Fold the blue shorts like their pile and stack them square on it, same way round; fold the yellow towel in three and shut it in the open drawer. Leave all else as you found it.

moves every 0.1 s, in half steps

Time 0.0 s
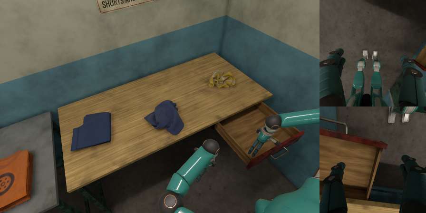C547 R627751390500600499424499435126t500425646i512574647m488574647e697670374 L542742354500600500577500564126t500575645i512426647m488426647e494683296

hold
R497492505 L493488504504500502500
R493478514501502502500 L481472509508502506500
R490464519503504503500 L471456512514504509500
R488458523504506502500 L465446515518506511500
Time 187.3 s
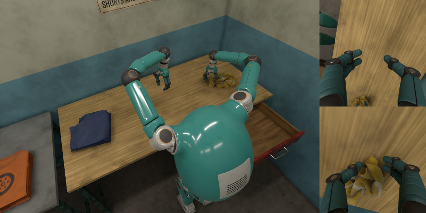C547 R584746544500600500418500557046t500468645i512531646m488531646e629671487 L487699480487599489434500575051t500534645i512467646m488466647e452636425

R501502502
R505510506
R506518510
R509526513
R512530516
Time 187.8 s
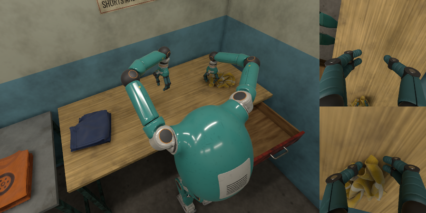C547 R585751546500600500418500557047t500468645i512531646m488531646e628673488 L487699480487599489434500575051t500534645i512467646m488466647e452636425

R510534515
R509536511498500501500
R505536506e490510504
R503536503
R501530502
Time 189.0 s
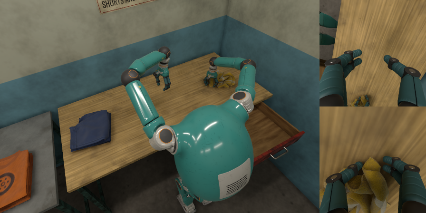C547 R587763549499600499418500557046t500468645i512531646m488531646e625679490 L487699480487599489434500575051t500534645i512467646m488466647e452636425

Rm500496500
Rt500505500i500496500m500496500
Rt500505500i500496500m500496500
Ri500496500m500496500
Rt500505500i500496500m500496500
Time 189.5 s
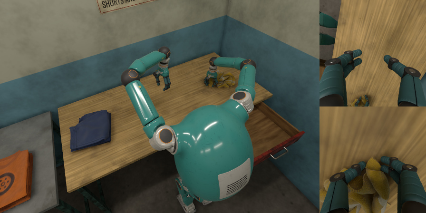C547 R587763549499600499418500557032t500476645i512526646m488525646e625679490 L487699480487599489434500575051t500534645i512467646m488466647e452636425

Rt500505500i500496500m500496500
Ri500496500m500496500
Rt500505500i500496500m500496500
Rt500505500i500496500m500496500
Ri500496500m500496500
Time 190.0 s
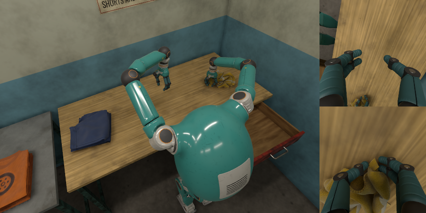C547 R587763549500600499418500557022t500482645i512521646m488520646e625679490 L487699480487599489434500575051t500534645i512467646m488466647e452636425

Rt500505500i500496500m500496500
Rt500505500i500496500m500496500
Ri500496500m500496500
Rt500505500i500496500m500496500
Rt500505500i500496500m500496500
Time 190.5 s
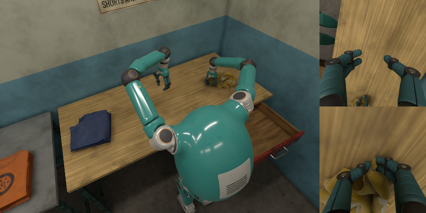C547 R587763548500600499418500557009t500488645i512515646m488515646e625679490 L487699480487599489434500575051t500534645i512467646m488466647e452636425

Rt500505500i500496500m500495500
Rt500505500i500496500m500495500
Rt500505500i500496501m500495500
Rt500506500i500496501m500494500
Rt500507499i500495500m500493499
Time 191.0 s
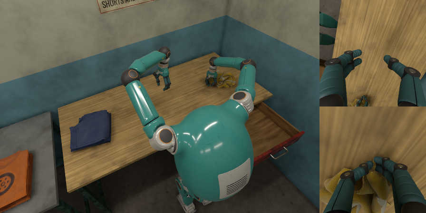C547 R587763548500600499418500557001t500493647i512510647m488512648e625679490 L487699479487599489434500575051t500534645i512467646m488466647e452636425

Ri500494500m500492499
Rt500503498i500494499m500496498
Ri500494499
Rt500508496i500497498m500493497
Rt500517492i500491495m500486494
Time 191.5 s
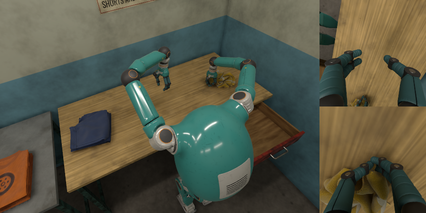C547 R587763549500600500418500557000t500494646i512503647m488511648e625679490 L487699480487599489434500575051t500534645i512467646m488466647e452636425

Rt500524487i500486492m500479491
Rt500525485i500485492m500477490
hold
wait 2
R502490499
R500476497
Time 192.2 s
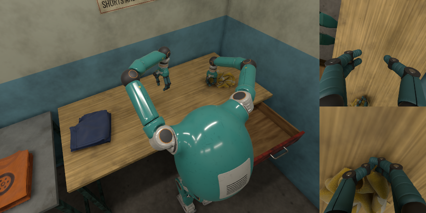C547 R587762548500600499418500557000t500498645i512500645m488510648e625679490 L487699480487599489434500575051t500534645i512467646m488466647e452636425

R497462497
R498458494
R499454496
R499452496
R497450497
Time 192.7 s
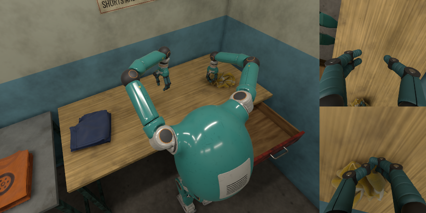C547 R586749547500600500418500557000t500498645i512500645m488510648e628673488 L487699480487599489434500575051t500534645i512467646m488466647e452636425

R496448495
R498450494
R499452496
R499454496
R499456496
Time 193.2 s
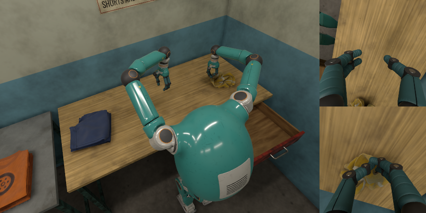C547 R586736546500600500418500557000t500498645i512500645m488510648e630668487 L487699480487599489434500575051t500534645i512467646m488466647e452636425

R499462496e502482496
R497470497e499484498
R499482498e500490497
hold
hold
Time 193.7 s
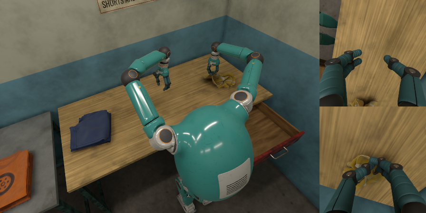C547 R586730545500600500418500557000t500498645i512500645m488510648e630665486 L487698480487599489434500575051t500534645i512467646m488466647e452636425

hold
hold
hold
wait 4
R496484495503504503500 L493498498504506499500t500504500i500495500m500496500
R495466491502506506500 L485496498510512496500t500513500i500487500m500488500
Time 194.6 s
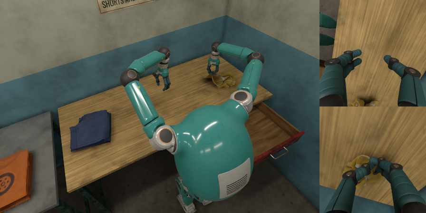C547 R585728545498600501419498558000t500498645i512500645m488510648e630665485 L486698480487599491437498577054t500536645i512465646m488465647e451636424

R494454487502508509500 L480494496512514495500t500520500i500479500m500480500
R494452487502508509500 L479496494512514495500t500522500i500476500m500476500
R492450488502508509500 L478496496513514497500
R492448488502510509500 L476496497514516495500t500510499
R493446485502510509500 L476494497516518494500t500504500
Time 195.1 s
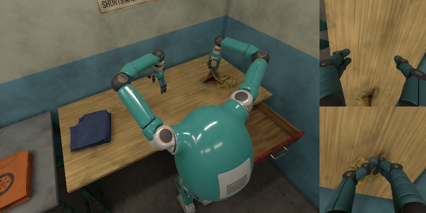C547 R583716542491600503423491564000t500498645i512500645m488510648e635661482 L481697479491599504447492584102t500560646i512440647m488440647e441635417

R493442485501510510500 L475494495516518494500t500503500
R491438484502510511500 L473494494516518494500t500501500
R491438484502512511500 L472494495517520496500
R491434484502512511500e514478480 L471494494517520496500
R490434482504512510500 L469496495516520494500
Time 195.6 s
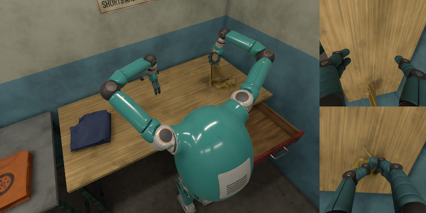C547 R581697537481598507433482572000t500498645i512500645m488510648e639656477 L473695478499597522464479591105t500562645i512439647m488439647e430637406

R490430482505512512500 L469494495518522493500
R488430484503512513500 L468494494520522493500
R490428482503514513500 L468494494520522493500
R487428479502514514500 L466494495520522493500
R480430477498512515500 L466494495520524493500
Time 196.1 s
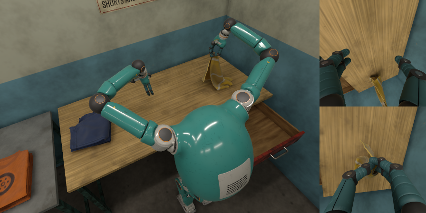C547 R578680532471595513444473578000t500498645i512500645m488510648e641652474 L466694477511592537479465592105t500562645i512439647m488439647e419643392

R473434475494510518500 L464494495520524493500
R464438471490508519500 L464494495520524493500
R458442467487508522500 L466494495520524493500
R457444466484508524500e492484499 L465496496520524493500
R457444466484508524500 L464494495520524493500
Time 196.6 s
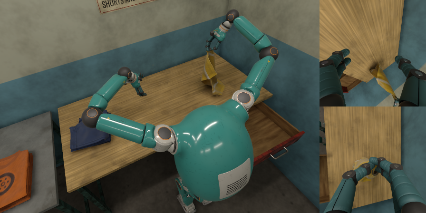C547 R567661523453588505457472586000t500498645i512500645m488510648e639649474 L456692476529581551499447585105t500562645i512439647m488439647e412650378

R457442466486506523500 L464494495522524494500
R455444467486506523500 L464494495522524494500
R455444467484506524500 L465496496520524493500
R457444466484506522500 L465496496520524493500
R458446467484508522500 L466496495520524493500
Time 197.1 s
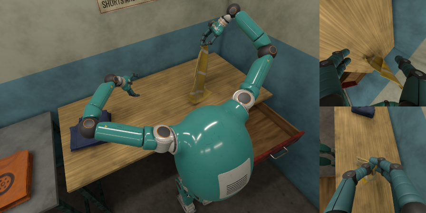C547 R555646513436577497468477592000t500498645i512500645m488510648e636646475 L447690475546568557512432572105t500562645i512439647m488439647e409656368

R458446467486508523500 L466494495520524493500
R460448469486506523500 L466494498522524494500
R460448469487506522500 L469496498522524494500
R461450470487506522500e497492497 L469496498519522494500
R462452469487506522500e499486493 L469496498519522494500
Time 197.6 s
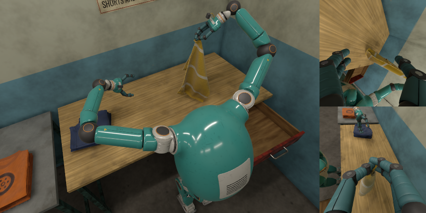C547 R543631504421561492478484596000t500498645i512500645m488510648e635644475 L438688474562554557521419554105t500562645i512439647m488439647e407662366

R464454471487506519500e497492497 L470496497519520494500e498512510
R465454472487506519500 L473496497517520496500
R466456474487506519500 L473494497517520496500
R466460476489506518500 L475500498516518494500
R468458475490504516500 L475496498514518495500
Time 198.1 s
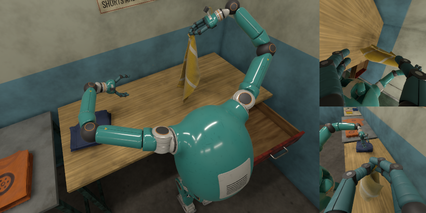C547 R535620498413548491485491598000t500498645i512500645m488510648e633642475 L432687473574542553524411537105t500562645i512439647m488439647e406666369

R469460474490504516500 L476496497514518495500
R472464477490504516500 L479496500513516497500
R474466480490504516500 L480498499512514495500
R476468481491504514500 L480498499512514495500
R479472482492504512500 L483498499510512496500
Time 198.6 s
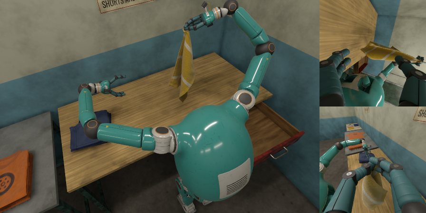C547 R526609491406534491490499599000t500498645i512500645m488510648e632641475 L425685473583532545525405521105t500562645i512439647m488439647e406671377

R487482488 L490500501506508498500
L497500500
L502500499500500500500
hold
R500500500
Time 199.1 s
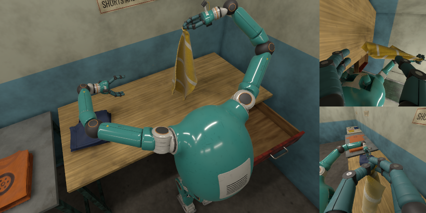C547 R525608490405531491491500600000t500498645i512500645m488509648e631640475 L424685472584531544525405519105t500562645i512439647m488439647e407672379

hold
hold
hold
hold
hold
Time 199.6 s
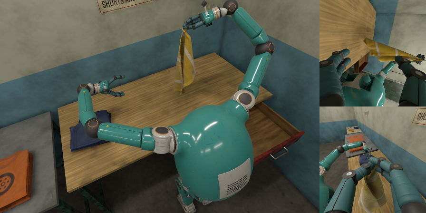C547 R525608490405531491491500600000t500498645i512500645m488509648e631640475 L425685472584531544525405519105t500562645i512439647m488439647e407672379

hold
hold
hold
hold
hold
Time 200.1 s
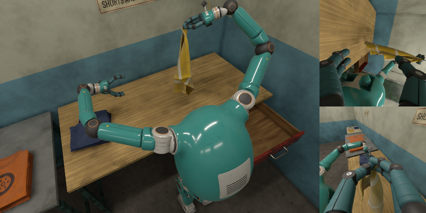C547 R525608490405531491491500600000t500498645i512500645m488509648e631640475 L425685472584531544525405519105t500562645i512439647m488439647e407672379

hold
hold
hold
hold
hold
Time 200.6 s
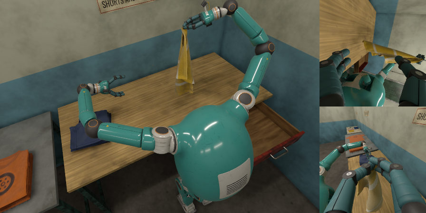C547 R525608490405531491491500600000t500498645i512500645m488509648e631640475 L424685472584531544525405519105t500562645i512439647m488439647e407672379

hold
hold
hold
hold
hold
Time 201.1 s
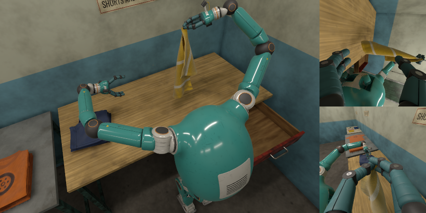C547 R525608490405531491491500600000t500498645i512500645m488509648e631640475 L425685472584531544525405519105t500562645i512439647m488439647e407672379

hold
hold
hold
hold
hold
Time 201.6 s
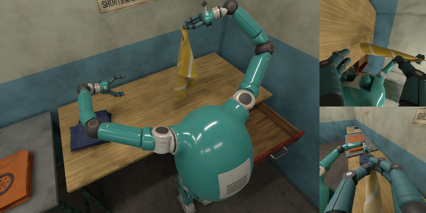C547 R525608490405531491491500600000t500498645i512500645m488509648e631640475 L425685472584531544525405519105t500562645i512439647m488439647e407672379

hold
hold
hold
hold
hold
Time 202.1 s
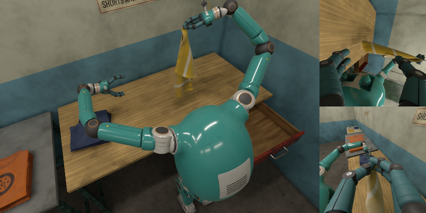C547 R525608490405531491491500600000t500498645i512500645m488509648e631640475 L425685472584531544525405519105t500562645i512439647m488439647e407672379

hold
hold
hold
hold
hold
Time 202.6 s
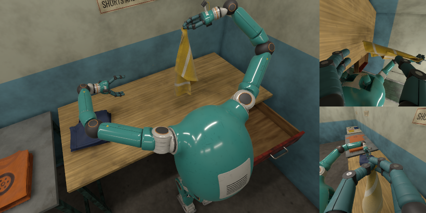C547 R525608490405531491491500600000t500498645i512500645m488509648e631640475 L425685472584531544525405519105t500562645i512439647m488439647e407672379

hold
hold
hold
hold
hold
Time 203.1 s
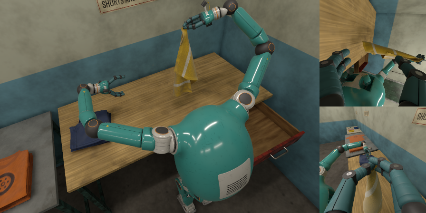C547 R525608490405531491491500600000t500498645i512500645m488509648e631640475 L425685472584531544525405519105t500562645i512439647m488439647e407672379

hold
hold
hold
hold
hold
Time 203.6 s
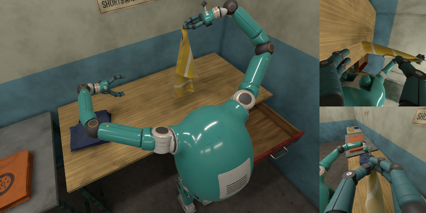C547 R525608490405531491491500600000t500498645i512500645m488509648e631640475 L425685472584531544525405519105t500562645i512439647m488439647e407672379

hold
hold
hold
hold
hold
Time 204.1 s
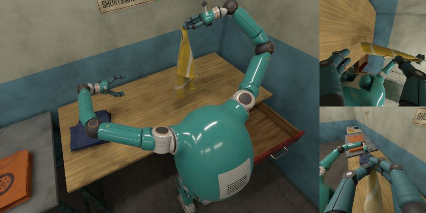C547 R525608490405531491491500600000t500498645i512500645m488509648e631640475 L425685472584531544525405519105t500562645i512439647m488439647e407672379

hold
hold
hold
hold
hold
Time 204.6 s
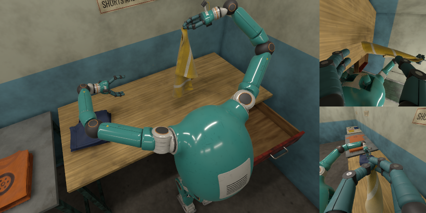C547 R525608490405531491491500600000t500498645i512500645m488509648e631640475 L425685472584531544525405519105t500562645i512439647m488439647e407672379

hold
hold
hold
hold
hold
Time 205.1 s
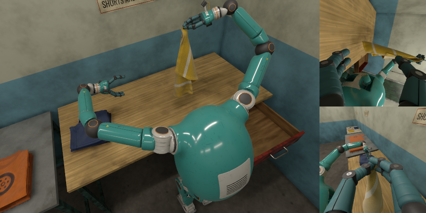C547 R525608490405531491491500600000t500498645i512500645m488509648e631640475 L425685472584531544525405519105t500562645i512439647m488439647e407672379

hold
hold
hold
hold
hold
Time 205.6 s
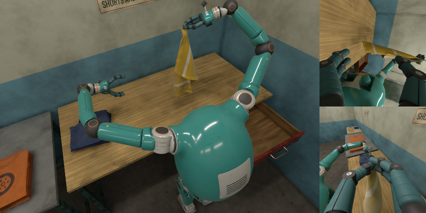C547 R525608490405531491491500600000t500498645i512500645m488509648e631640475 L425685472584531544525405519105t500562645i512439647m488439647e407672379

hold
hold
hold
hold
hold
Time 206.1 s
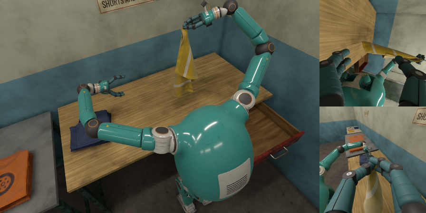C547 R525608490405531491491500600000t500498645i512500645m488509648e631640475 L425685472584531544525405519105t500562645i512439647m488439647e407672379

hold
hold
hold
hold
hold
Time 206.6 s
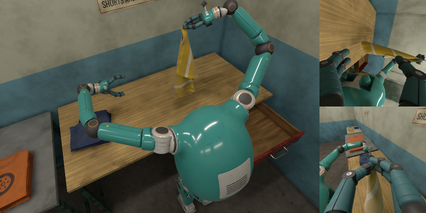C547 R525608490405531491491500600000t500498645i512500645m488509648e631640475 L425685472584531544525405519105t500562645i512439647m488439647e407672379

hold
hold
hold
hold
hold
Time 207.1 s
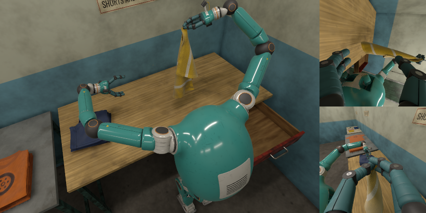C547 R525608490405531491491500600000t500498645i512500645m488509648e631640475 L425685472584531544525405519105t500562645i512439647m488439647e407672379

hold
hold
hold
hold
hold
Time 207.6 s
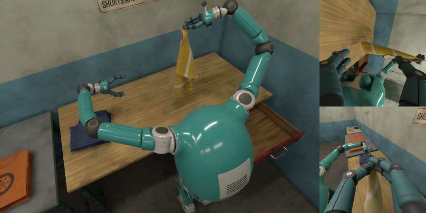C547 R525608490405531491491500600000t500498645i512500645m488509648e631640475 L425685472584531544525405519105t500562645i512439647m488439647e407672379

hold
hold
hold
hold
hold
